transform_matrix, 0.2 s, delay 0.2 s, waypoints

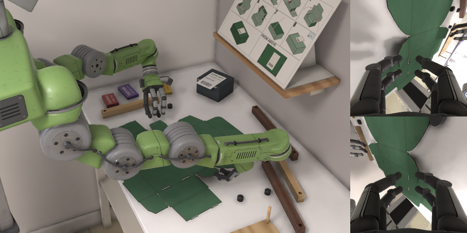R 582 -180 71, -30 67 -68, 0 -71 -71, 27, tips 18 -22 147, 18 22 147, -18 22 146, -18 -22 146. L 581 186 71, -28 -68 -68, 0 -71 71, 28, tips 18 22 147, 18 -22 147, -18 -22 146, -18 22 147. Base. Camera -194 -1049 1125, 46 66 -59, 82 -57 0
right matrix: 0.955 0.005 -0.296 0.582 0.212 -0.708 0.674 -0.180 -0.206 -0.706 -0.677 0.071; gripper: 0.027; thumb: 0.018 -0.022 0.147; index: 0.018 0.022 0.147; middle: -0.018 0.022 0.146; ring: -0.018 -0.022 0.146
left matrix: 0.959 0.005 -0.284 0.581 -0.197 -0.709 -0.678 0.186 -0.204 0.706 -0.679 0.071; gripper: 0.028; thumb: 0.018 0.022 0.147; index: 0.018 -0.022 0.147; middle: -0.018 -0.022 0.146; ring: -0.018 0.022 0.147
base: 0.000 0.000 0.000

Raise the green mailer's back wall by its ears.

right matrix: 0.956 0.003 -0.295 0.585 0.210 -0.708 0.674 -0.176 -0.207 -0.706 -0.677 0.036; gripper: 0.018; thumb: 0.018 -0.016 0.147; index: 0.018 0.017 0.147; middle: -0.018 0.017 0.146; ring: -0.018 -0.017 0.146
left matrix: 0.959 0.006 -0.282 0.581 -0.195 -0.709 -0.678 0.186 -0.204 0.705 -0.679 0.036; gripper: 0.018; thumb: 0.018 0.017 0.147; index: 0.018 -0.017 0.147; middle: -0.018 -0.017 0.146; ring: -0.018 0.017 0.147
base: 0.001 0.000 0.000
